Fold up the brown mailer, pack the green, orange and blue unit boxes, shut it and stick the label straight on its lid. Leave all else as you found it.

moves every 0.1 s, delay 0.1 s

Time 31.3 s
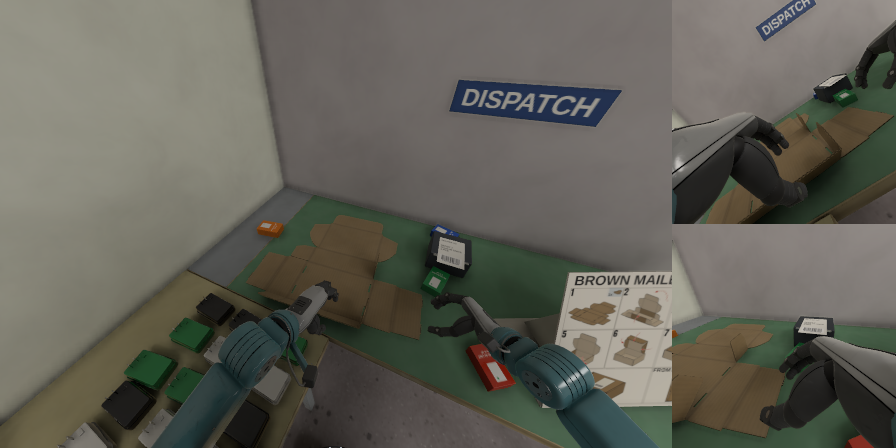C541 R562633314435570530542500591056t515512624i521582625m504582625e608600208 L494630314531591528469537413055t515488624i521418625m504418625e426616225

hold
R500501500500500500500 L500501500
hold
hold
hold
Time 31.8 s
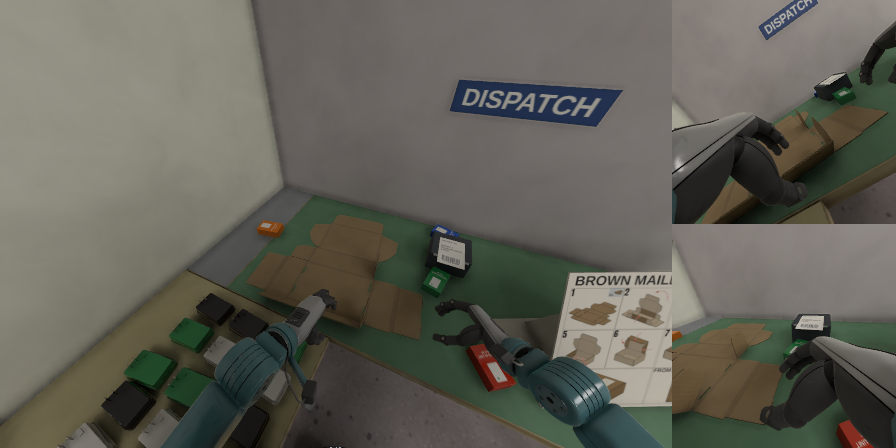C541 R562633313434570529541500591056t515512624i521582625m504582625e608599208 L494631312531591528470537412055t515488624i521418625m504418625e426616224

hold
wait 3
L501504503t500494500i500506500m500506500
L502508506t500488500i500511500m500511500
R501500500 L502509507t500488500i500512500m500512500
L502509507500500499500t500489500i500511500m500512500
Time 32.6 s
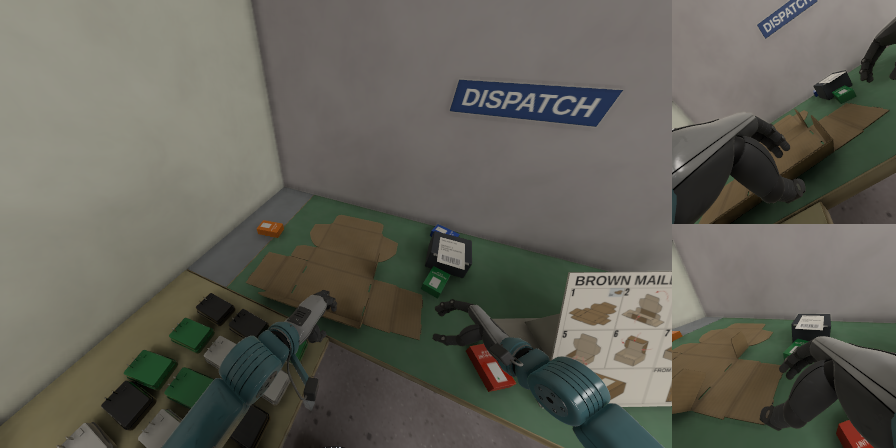C541 R562633313434570529541500591056t515512624i521582625m504582625e609599208 L495633314531591528469537412037t515479624i521427625m504427625e427616226

L503509507t500492500i500504500m500505500e499501507
L503509507t500499500i500504500m500505500e496500509
L502509507t500498500i500504500e495500510
L502509507t500501500i499500500m500501500e496500510
L502509507t501491498i499505499m500503499
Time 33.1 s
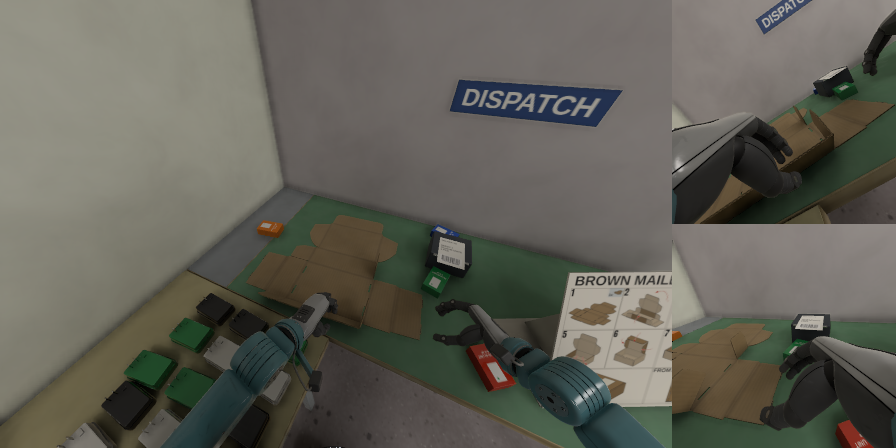C541 R562634313434570529541500591056t515512624i521582625m504582625e609599208 L496638318532591528470538412023t515473624i521435625m504435625e425617230

L502508506t500499500i500501500m500501500
L502505504t500496499i500503499m500502499
L501502501t501488497i500508498m500505499
Lt500501500i500500501m500501500
Lt501495499i500503499m500502499
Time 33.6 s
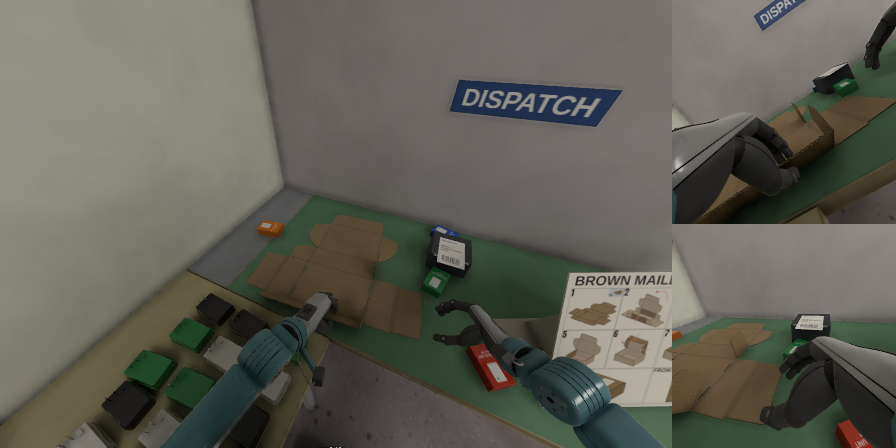C541 R562634313434570529541500591056t515512624i521582625m504582625e609599208 L497640320532591528470538412008t516463622i521441624m504439624e426617232

Lt499505502i500498501m500501501
Lt499501502i500503501m500503501
Lt499501502i500501501m500503501
Lt500497501i500504500m500505500
Lt500495500i500505500m500505500
Lt500495500m500505500
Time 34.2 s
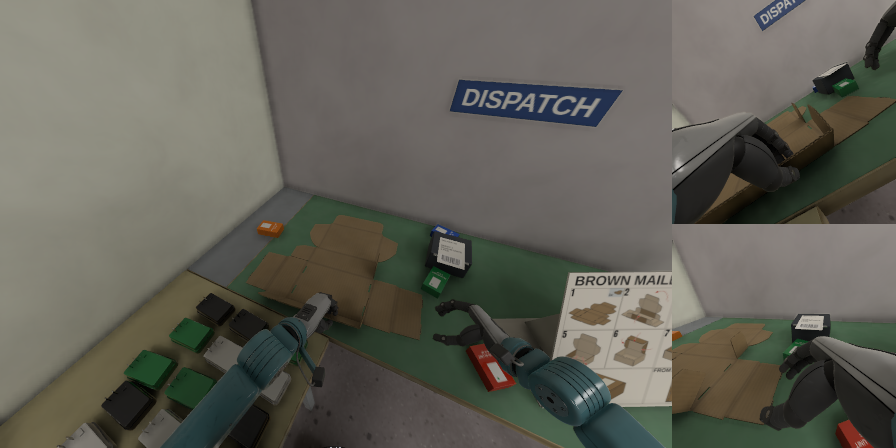C541 R562634313434570529541500591056t515512624i521582625m504582625e609599208 L497640320532591528470538412008t515465625i521442625m504443625e426617232

Lt500495500i500505500m500505500
Lt500495500i500505500m500500499
Lt501491497i500506498m500504498
Lt502480491i499512494m501507496
L500499501t503473486i499517491m501511495
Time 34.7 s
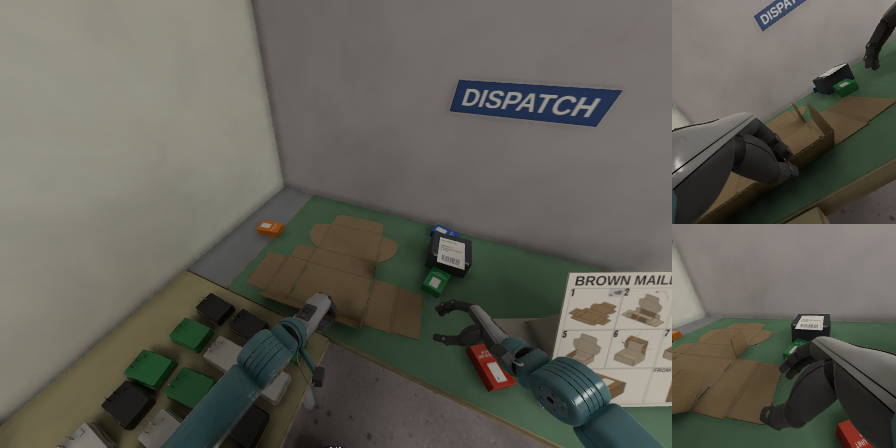C541 R562634313434570529541500591056t515512624i521582625m504582625e609599208 L497640320532591528470538412000t515461625i521447626m504446625e426617232

L501493503500499500500m501510495
L501486505500498500500t504474488i500517492m500510495
L502484506499498500500
R499502500 L502483507499497500500e503501513
R496512500 L502483508499497501500e501500519
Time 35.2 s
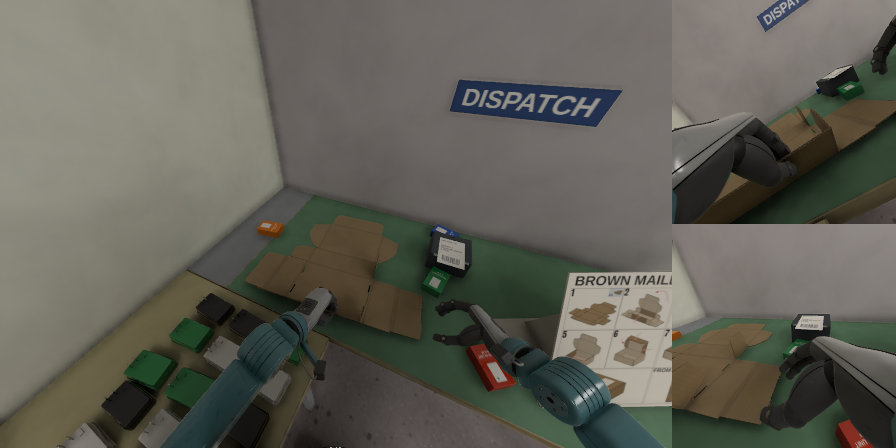C541 R562634313434570529541500591056t515512624i521582625m504582625e608599208 L497635322531591528472537411000t516460624i523448625m504447625e428617235

R492523499500501500500 L502484509497497501500e504501520
R491527499 L503485511495496501500e507500525
R491526499500501500500 L503486510493496502500e506498529
R495517500 L501491507495497502500e503498521
hold
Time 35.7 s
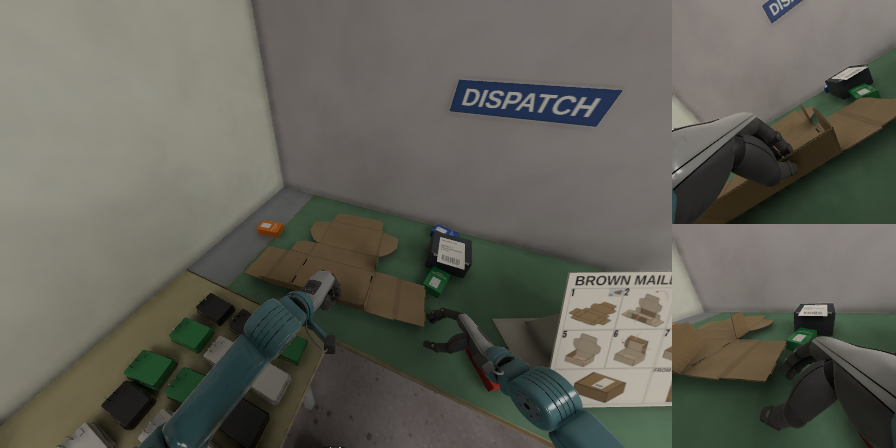C541 R558645313435570530542500591056t515512624i521582625m504582625e602604207 L498627327527593523477529407000t516460624i524449625m503447625e430617248

R500501500
L500500500
hold
hold
R490499488500499500500
R479498476500498500500
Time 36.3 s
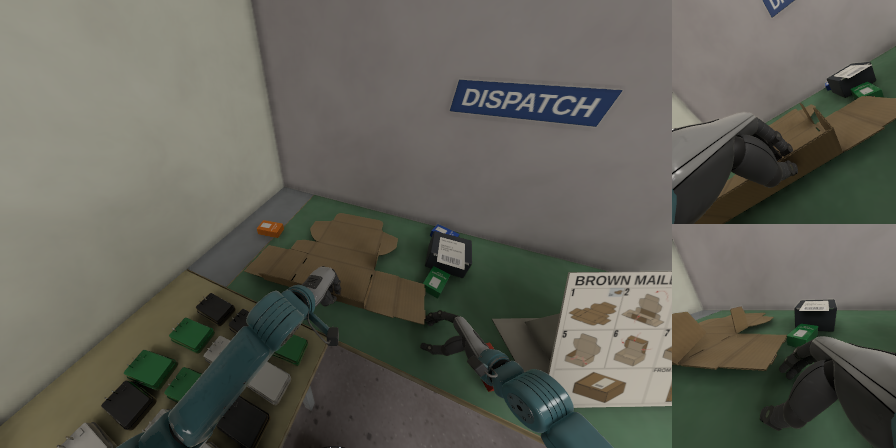C541 R557646311435570530542500591056t515512624i521582625m504582625e601605205 L498627327527594522478529407000t516460624i524449625m503447625e430617248

R474497471500497499500
R474496474500497499500
R471492485
R471487497500499500500
R483490506499498500500 L500500500499499500500
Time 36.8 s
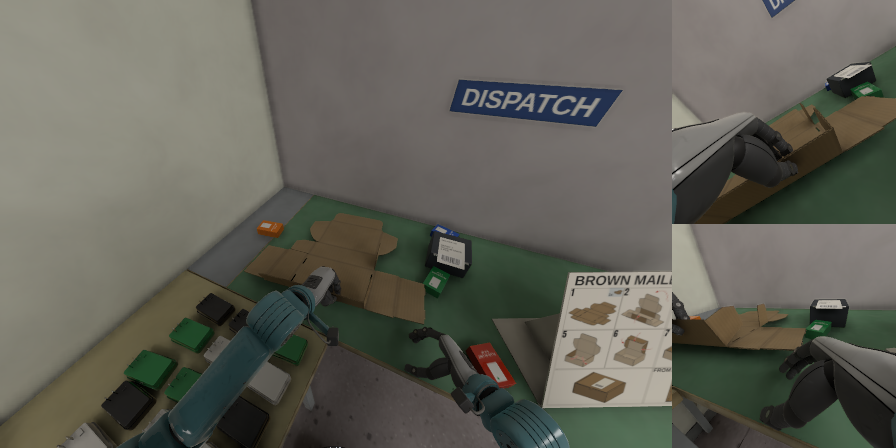C541 R542642301434570528539500592056t515512624i521582625m504582625e591608197 L498627327527594523478529407000t516460624i524449625m503447625e430617248

R498496510499497500500 L501500500499498500500i496517492m501511495e499499504
R508501513500495500500 L503500501500495500500e501499505
R510501515500493500500 L504499502500493500500e506500503
R512500517500491500500 L505499502500491500500i500516492m502512493e509501504
R512500519500490500500 L505500502500490500500e508500507
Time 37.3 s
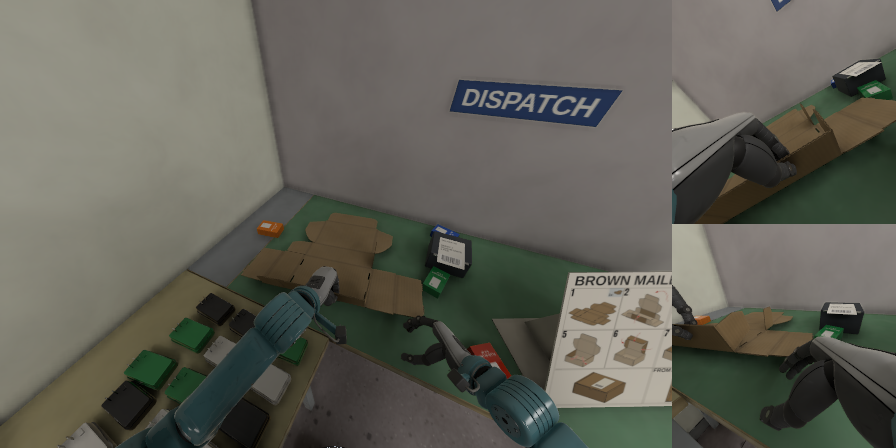C541 R544641308432571520528500596056t515512624i521582625m504582625e601605208 L500627328524594525487528405000t514460624i520449625m502447626e432617250

R512500520500490500500 L506500503500490500500e508499509
R511500520500490500500 L506499504500490500500e508498511
R511500519500491500500 L505500503500490500500i494516491m502511494e509499509
R509500518500492500500 L504500503500491500500e509499507
R506499514500494500500 L503499502500494500500e506499506
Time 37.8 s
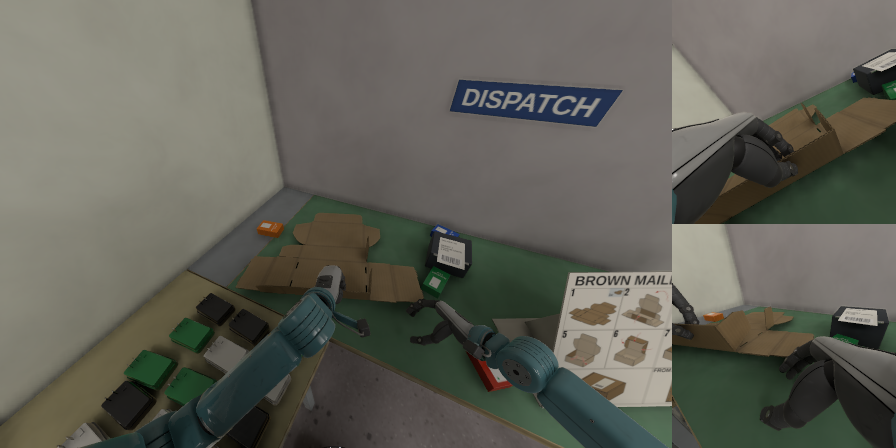C541 R550642317430571508511500599056t515512624i521582625m504582625e613596225 L502627330520594529504528404000t515461624i522449624m504447625e437616255

R504499509500496500500 L502499501500496500500t504473487i497516492e502499507
L501500500e498498507
R500500501 Le496498506
hold
hold
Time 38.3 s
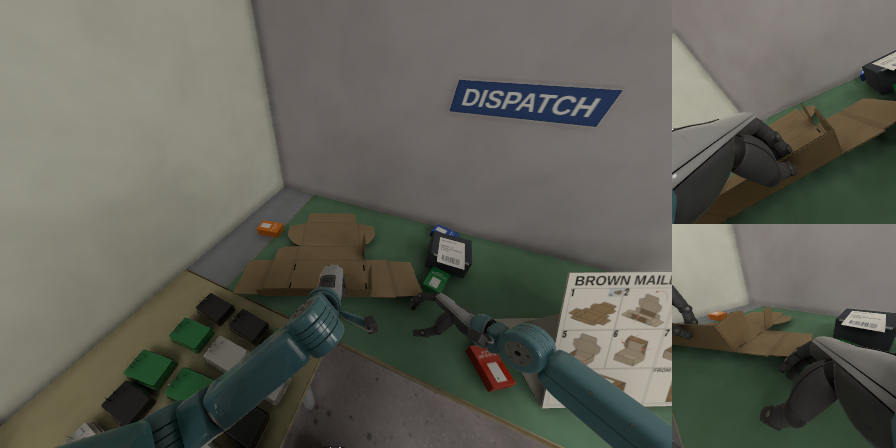C541 R551641320430571505508500600056t515512624i521582625m504582625e615595229 L503627330518594529508528404000t515460624i523449625m504447625e436616258

R500500500
hold
R501501500
R508506499
R516512498
R520512504
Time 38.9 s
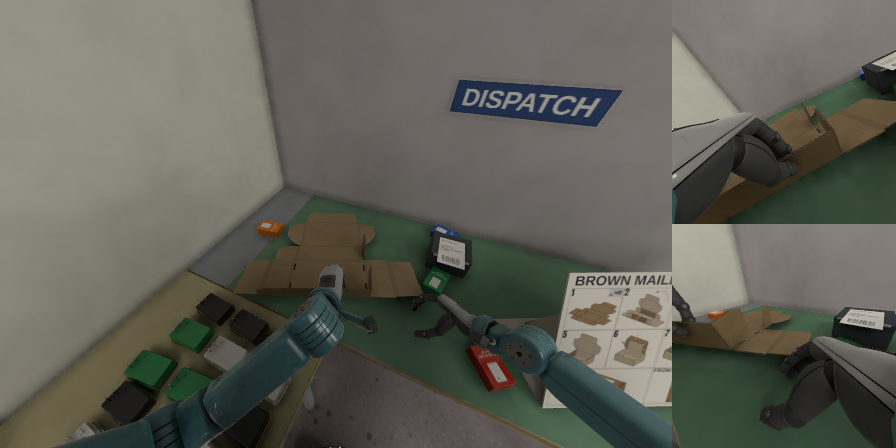C541 R554644319430571505508500600056t515512624i521582625m504582625e616593229 L503627330519594529508528404000t515460624i523449625m504447625e436616258

R519508513
R511504520e499498517
R503502522 L500501500
R498500515 L500507500e493498504
R495499506 L500514499e488497507
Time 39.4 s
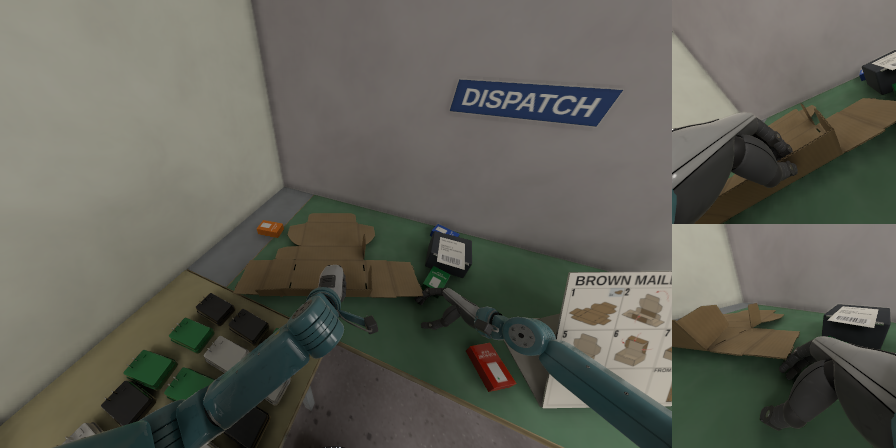C541 R559646328429571505508500600056t515512624i521582625m504582625e615593236 L503628330519594529508528404000t515460624i523449625m504447625e435615258

R494499502 L499517498t505473487i497517491e490498503
R494500501i500500501 L500515498
R496500500 L500510499
R498500500 Li500515493
R499500500 L500501500
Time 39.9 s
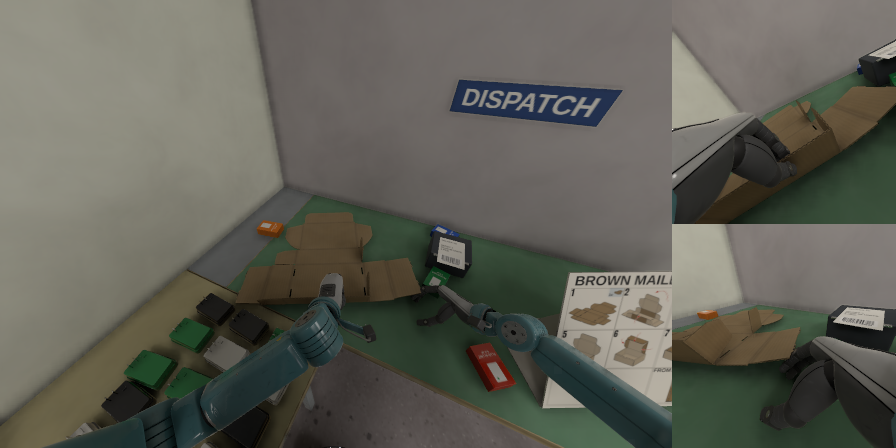C541 R557646329430571505508500600056t515512624i521583626m504582625e614593237 L503634329519594529508528404000t514460624i519449624m504447625e433615258

hold
Ri501499500
hold
L500501500t505479492i501511495m500508496
Ri500499499 L500505501t502493498i501504499m500503499
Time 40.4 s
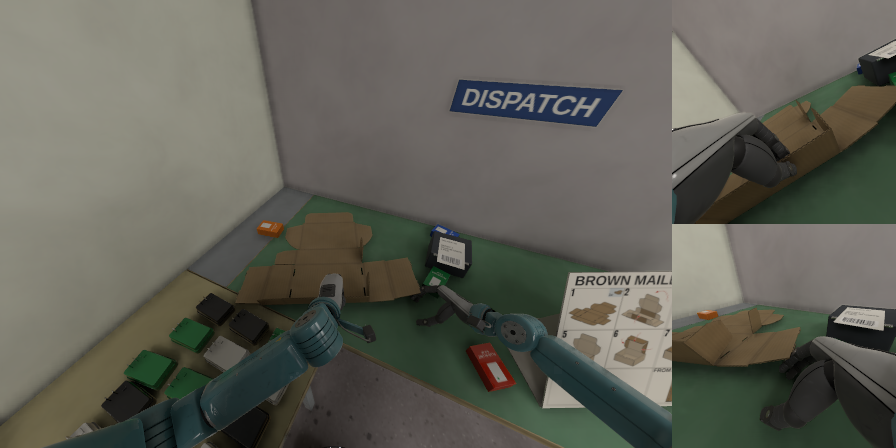C541 R556646329430571505508500600056t515512624i521582626m504582625e614593237 L503634329519594529508528404000t514460624i519448625m504447625e433615258

L500509501t500501500i500499500m500499500
L500507499t500501500i499499500
L500499495t500501500i499498500m500498500
L501484482504503500500t500501500i499498500m500498500
Ri500501500 L502471474508506500500t500505500i500494500m500493500
